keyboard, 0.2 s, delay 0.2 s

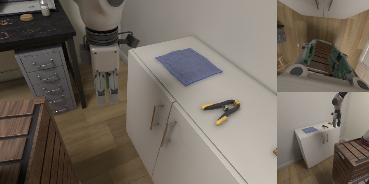R -62 335 348, -1 100 -1, 26 0 -97, 49. Camera 1303, 4 69 72, 100 -6 0

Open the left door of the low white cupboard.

> d24 f36 w25 q2 x4
